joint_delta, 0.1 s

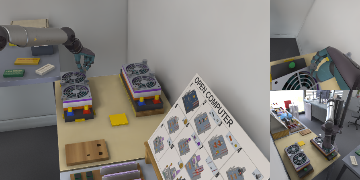R joints -23 31 10 77 -5 36 0, 595 322 96, -2 0 -100, 84 54 -2, 16, tips 15 31 123, 24 62 125, 6 62 125, -10 40 59, -21 40 53. Torso joints 501. Base. Camera 245 -1001 848, 36 76 -54, 91 -41 2

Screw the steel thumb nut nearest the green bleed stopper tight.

R279515267481368570936485t502517495i498491497m499491496r500501499l500500499 B500500500
